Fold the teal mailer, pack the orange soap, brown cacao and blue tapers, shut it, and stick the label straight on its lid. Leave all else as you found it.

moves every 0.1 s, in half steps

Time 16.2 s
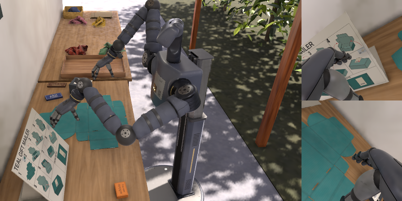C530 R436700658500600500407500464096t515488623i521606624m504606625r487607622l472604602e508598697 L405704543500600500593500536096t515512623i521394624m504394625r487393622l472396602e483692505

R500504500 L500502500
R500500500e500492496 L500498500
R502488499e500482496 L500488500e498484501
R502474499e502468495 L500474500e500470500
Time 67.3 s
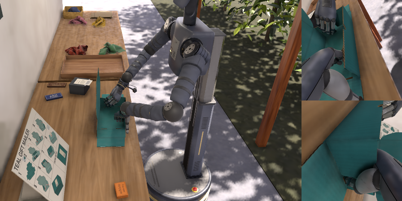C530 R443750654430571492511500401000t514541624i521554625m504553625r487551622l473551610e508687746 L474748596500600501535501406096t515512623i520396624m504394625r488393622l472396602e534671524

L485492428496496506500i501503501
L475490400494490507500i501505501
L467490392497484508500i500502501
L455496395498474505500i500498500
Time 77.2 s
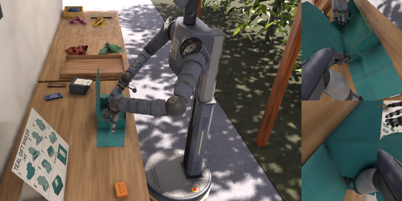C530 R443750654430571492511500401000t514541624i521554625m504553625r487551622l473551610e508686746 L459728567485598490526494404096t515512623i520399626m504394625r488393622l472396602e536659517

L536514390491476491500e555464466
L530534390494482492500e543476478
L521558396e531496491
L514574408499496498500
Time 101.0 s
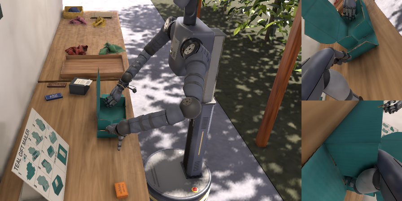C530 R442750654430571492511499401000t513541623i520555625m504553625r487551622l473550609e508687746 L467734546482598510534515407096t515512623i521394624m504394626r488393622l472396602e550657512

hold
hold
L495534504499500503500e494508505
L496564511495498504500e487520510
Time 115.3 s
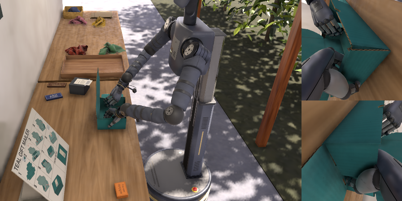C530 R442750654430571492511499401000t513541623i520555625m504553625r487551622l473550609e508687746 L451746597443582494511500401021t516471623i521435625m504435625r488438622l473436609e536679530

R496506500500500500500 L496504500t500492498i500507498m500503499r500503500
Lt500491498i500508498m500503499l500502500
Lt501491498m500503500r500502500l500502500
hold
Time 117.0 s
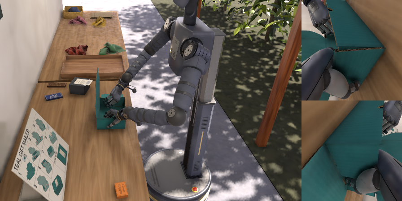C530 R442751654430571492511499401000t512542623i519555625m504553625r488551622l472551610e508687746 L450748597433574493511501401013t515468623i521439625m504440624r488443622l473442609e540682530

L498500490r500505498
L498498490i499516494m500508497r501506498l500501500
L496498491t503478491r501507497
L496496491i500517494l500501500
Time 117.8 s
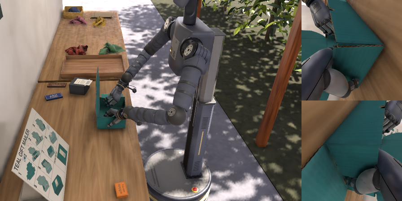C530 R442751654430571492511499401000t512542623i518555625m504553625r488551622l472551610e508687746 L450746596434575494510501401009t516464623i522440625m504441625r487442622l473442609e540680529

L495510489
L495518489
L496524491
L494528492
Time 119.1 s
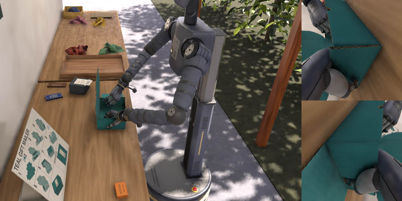C530 R442751654430571492511499401000t512542623i519554625m504553625r488552622l472551610e507686745 L450748596432573494510502401008t514465622i522441625m504441624r488442622l473443609e539681530

Rt505517493i501490496m500495497 L496548491t503486496i499509497
Rt504515495i500491497m501495498r500498499 L498548490t503488497i499508498m500503500
Rt504513495i500492497m501496498r501497499 L497548488t503489497i499507498r500502499
Rt504513496i500493497l500499499 Lt503490497m500502499
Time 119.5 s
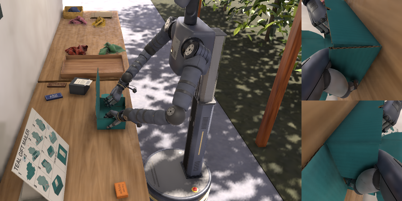C530 R442750654430571492511499401000t512540623i520554625m504553625r487552622l472551610e508687745 L450749596434575494510502401010t513466623i521441625m504442625r487443621l472444609e538680530

Rt504512496 Lt503491497i500506498
Rr500498499 Lt503491498
Rt504511496i500494498 Lt503492498r501501500
L497544488
Li500505499
Rt504511497m500497499
L497544488t503492498m500501500
L497546488
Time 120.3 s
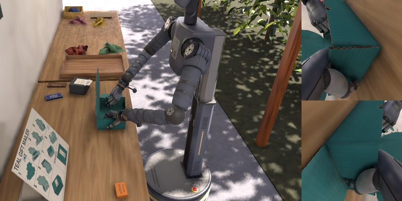C530 R442750654430571492510499401000t512540624i520554625m504553625r487552622l472551609e508687745 L450749596435576494511501401011t513467623i521441625m504441624r488442622l472444609e538680530

L497548488
hold
L497550488
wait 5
Rt505518493i500490496m500495497r501497499 L493524490t504485496i499509497m501504499r500502499
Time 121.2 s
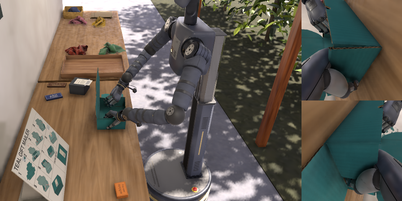C530 R442750654430571492510499401000t512540624i520554625m504553626r487552622l472551609e508687745 L450750597435576493511501401011t513467623i521441625m504441625r488442622l472444609e537681530

R501534506t506527488i500485494m500492496r501496498 L490502492498504505500t505475490i499514494m501506497r500503499
Rt506527487 L490494492503504507500
Rt506527487 L490488493510504508500t504474490i499517494m500508497r500504499l500502499
Rl501499500 L496486502516506506500t503476490r500504498e482464480
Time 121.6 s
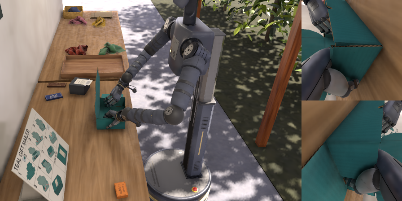C530 R442750654430571492510499401000t513541623i521553625m504552625r488551621l472551609e509687746 L449748596435576496509503400007t515465623i520443625m504443624r488443622l473444609e536678529

L496490495516502506500t503474489m500507498r500504498e477456478
L494496492516498506500i500511495e500486489
L496494491519498507500t502472488i500511496m500506498e548536509
L499492492519500507500t501473488e570556519
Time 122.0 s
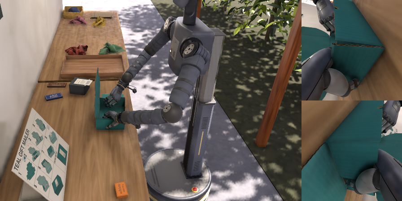C530 R442750654430571491511498401000t513541623i521554625m504552625r488551622l473551609e509687746 L449748595435576502510512401005t515465624i520447624m504445624r487443621l473442609e536677527

L500492491516500506500i500510496
L496492491t501472488
L492494493508502507500
L492494493
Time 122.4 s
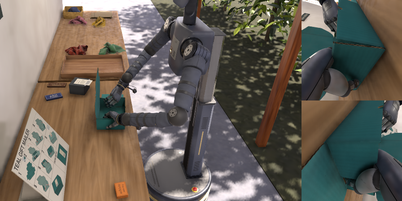C530 R442750653430571491511498401000t513541623i521554625m504553625r488551622l473551609e509687745 L449748595434575507510519402005t515466624i520448624m504445625r487442621l474440610e542681529

hold
hold
L492496497495502504500i500508497m501505498l498507498
L492498497489502505500
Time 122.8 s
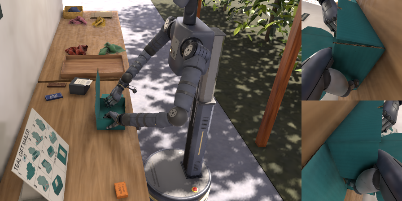C530 R443750653430571491511498401000t513541623i521554625m504553625r488552622l473551609e509687745 L450748595434575506510516402005t515465624i520447625m504445625r487442621l473440610e540680529

L493498499487502506500
L495500502489502505500t500473488i500511496m500507497r501505498e481478491
L495502504488500503500t499472488i499514495m500509497
L497510503488498503500
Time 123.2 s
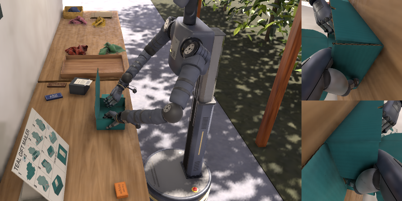C530 R443750653430571491511498401000t513541623i521554625m504553625r488551622l473551609e509687745 L449748595435576499509506401004t515464624i521446626m504445625r488443621l472443609e535676527

L496520500488498503500
L495528498490498502500
L495534498492498501500t499471486r500502500l501502500
L495536498t504471487i500516493m500508496
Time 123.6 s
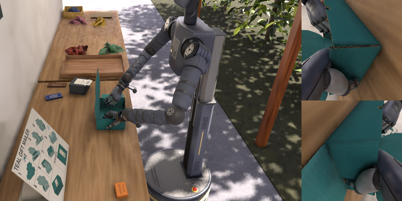C530 R443750653430571491511499401000t513541623i521554625m504553625r488552622l473551609e508687745 L449749595434575493510500400003t514465624i520446626m504446625r488445621l471445609e538680530

hold
hold
R500536515 Li494514493r500502499
hold
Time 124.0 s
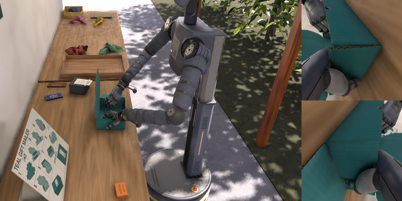C530 R443750653430571491511499401000t513541623i521554625m504553625r488552622l473551609e508687745 L449749595433574493510499401003t515465624i526448625m503447624r488446621l472446609e538681531

R499536513 L496534495
Rt505524489i499486494m501493496 Lt504473489i500514494m501507497
Rt504521491i499488495m501494497r500497499 L494536496t504477491i501512495m501506498r500501500
Rt504518493i500490496m501495497 L494540496t504479492i501510496m501505498
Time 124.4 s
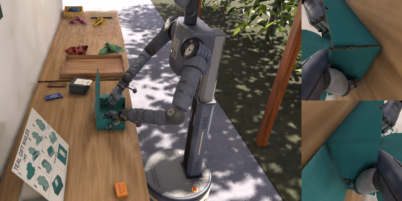C530 R443750653430571492511499401000t513541623i520554625m504553625r488552622l472551609e508687745 L449749595435575492510499401004t513465624i520447625m503446624r488445621l472446609e538681531

Rt504516494i500491496 L494542496t504481493i500509496m501504498
Rt504515495m500495498 L496544495t503483495i500508497
Rt504514495i500492497m500496498 L496544495m500504499
Rt504513495 Lt503484495i500507497
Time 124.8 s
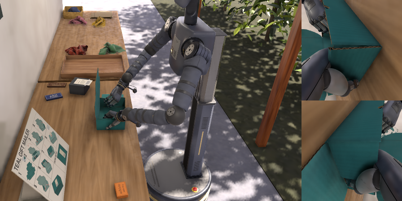C530 R443750654430571492510499401000t513540624i520554625m504553625r487552622l472551609e508687745 L449749595435575492511499401004t513466624i521447625m504446624r487445621l472446609e538681531

Lt503484495m500503499
Ri500493497
Rt504513496 Lt503485496i499506498
Rt504512496
Ri500493498
Li500506498
Ri500494498 Lt503486496
Rt503511497m500497499r501498499 L496546495t503487496i500505498
Rt503510497i500495498 L496550495t503488496m500502499
Rt503509497 L498552495t503488497
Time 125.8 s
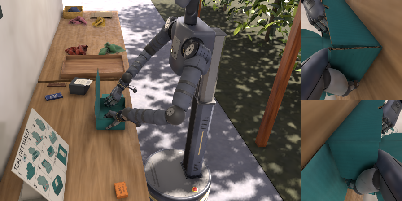C530 R443750654430571492510499401000t513540624i520554625m504553625r487552622l472551609e508687745 L449750595435576492511499401005t513467624i521447625m504447624r487446621l472446609e537681531

Ri501495498 L497554493t503488497i500504499
Rr500498499 L497556493
Ri500496499m500498499 Lt503488497
Rt503508498
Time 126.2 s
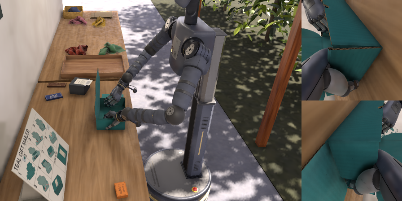C530 R443750654430571492510499401000t513539624i521554625m504553626r487552622l472551610e508687745 L449750595436576492511499401005t513467625i521448625m504447624r487446621l472446609e537681531

Li500503499l500499500
hold
hold
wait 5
Rt503510497i501495498m500497498 L496540491505506506500t503487497i500504499
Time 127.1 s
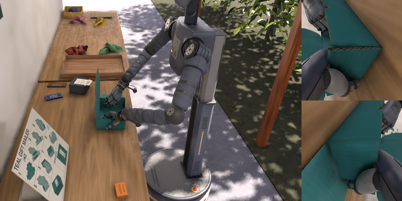C530 R443750654430571492510499401000t513539624i520554625m504553626r487552622l472551610e508687745 L449750596436576492511499401005t513467625i521448625m504447624r487446621l472446609e537681531

Rt504512496i501494498 L493526485510508507500t503485496i500505498e465456476
Rt504513496 L491524484509506509500m501502500e490480487
L496524486509504509500t503485495e517508499
L504526489511502506500
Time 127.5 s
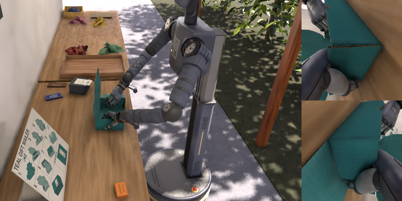C530 R443750654430571492510498400000t513540624i521554626m504553625r487552622l472552610e509688745 L447749595432574497506502400005t516467625i521448625m504447625r487446621l472445609e533676529

L506530489519496498500t500484495
R492536510 L517538494524492489500m500503498
L532542508
hold
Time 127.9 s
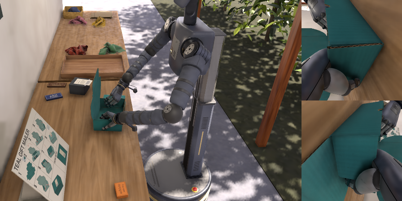C530 R443750654431572493509499400000t514539624i521553625m504553625r487552622l473552610e509688745 L444748592428569498505503400005t517465624i522445626m504444626r487443622l472443609e534677529

hold
hold
R495536513 L530542508
hold
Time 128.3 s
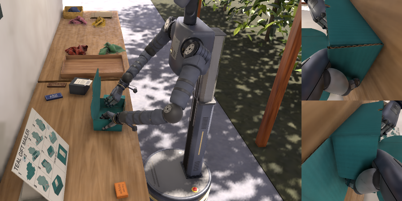C530 R443750654431572493509499400000t514539624i521553625m504553625r487552622l473552610e509688745 L444748592428570498505503400005t517465624i522445626m504444626r487443622l472443609e534677529

hold
R496536511 L519528503507504486500t500493498i499504499m500503499r500501500l500501500e511512504
R495536509 L508518499496510486500t501500500i500499500m500500501r501500500l501500500e490490498
R496536506 L501514497501504488500t501502500i500499500m500498500r500498500l500498500e501502502
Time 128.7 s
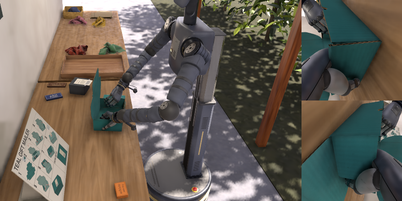C530 R443750653431572493509499400000t513539624i521552625m504553625r487552622l473552610e509688745 L444748592432573497499495400007t517465624i522443626m504443627r488444622l473444609e530673528

R495534504 L499510498510498493500t500503500i500498500m500497500r500496500l500496500e517516503
L499508498t500504500i500498499m500497499r500496500l499495500
Li500495499m500495499r500495500l500493500
Lt499501500i500495499m500496499
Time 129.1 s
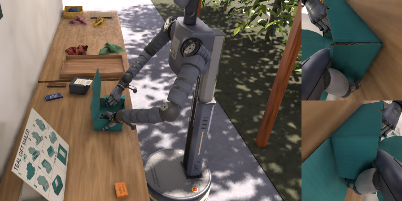C530 R443751653431572493509499400000t514538624i521551625m504552624r487551621l473551609e508688745 L444748592433575499501500400015t517469624i522439625m504438626r487438622l472437609e531675528

L499512498i500497500m500498500r500498500
L504518498
L510524498t499500500
L514530496
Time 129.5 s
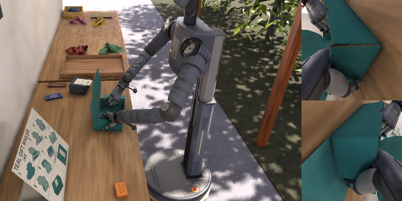C530 R443750653431572493509499400000t514538624i521551625m504552624r487551621l473551609e508688745 L445749592433575499502500400017t516469624i522437625m504437626r487437622l472435609e532675529

L515534495i499501500
L518536496
L518538496
hold
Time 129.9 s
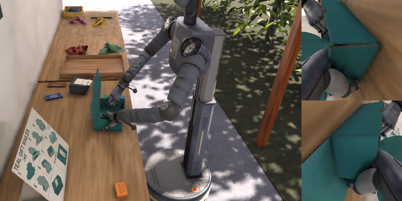C530 R443750653431572493509499400000t514538624i521552625m504552624r487552622l473551609e508688744 L445749592433575498499497400017t515469624i521438625m504437626r487437622l472435609e531674529

hold
hold
hold
hold
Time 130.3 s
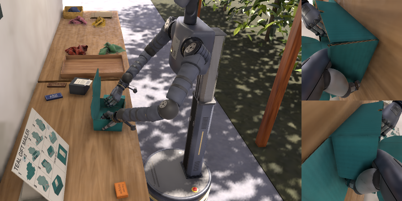C530 R443750653431572493509499400000t514538624i521552625m504552625r487552622l473551609e508688744 L444748592430572497495491401017t515469624i521438625m504437626r487437622l472435609e529672528

hold
hold
hold
L519536498
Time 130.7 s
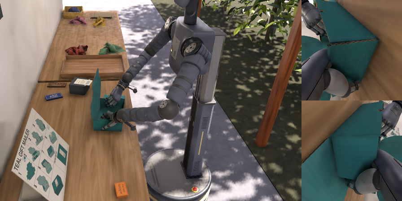C530 R443750653431572493509499400000t514538624i521552625m504552625r487552622l473551609e508688744 L444748592430571497496492400017t515469624i521438625m504437626r487437622l472435609e529672528

L511524500519490489500
R496534506 L504514500
L498502501
L496494502
